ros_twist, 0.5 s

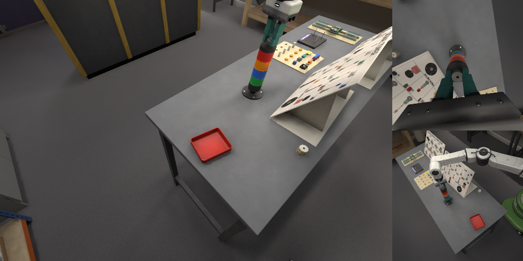R 845 -418 242, 0 0 -100, 99 -11 0, 25. Base. Head -36 54. Camera 501 152 546, 48 -34 -81, -59 -81 0

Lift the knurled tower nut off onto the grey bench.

twist: {linear: {x: 0.000, y: 0.000, z: 0.004}, angular: {x: 0.00, y: 0.02, z: 1.38}}
gripper: {position: 0.019}
cmd_vel: {linear: {x: 0.000, y: 0.000}, angular: {z: 0.000}}
head: {pan: 0.00, tilt: 0.00}
